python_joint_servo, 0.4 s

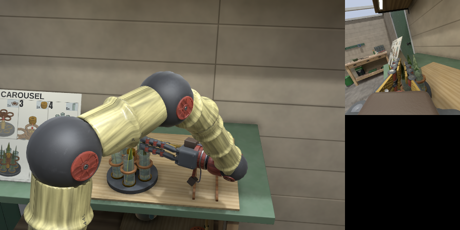R joints 60 14 63 68 75 101 -133, 492 -280 1024, 67 74 0, 72 -65 -23, 7. Torso joints 176. Camera -454 -66 1665, 83 -26 -49, -29 -96 1
arm.servo_j([1.054, 0.240, 1.095, 1.183, 1.310, 1.760, -2.317])
arm.gripper.move(0.007)
torso.move(0.176)

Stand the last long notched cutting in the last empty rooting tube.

arm.servo_j([1.054, 0.241, 1.094, 1.182, 1.311, 1.762, -2.314])
arm.gripper.move(0.021)
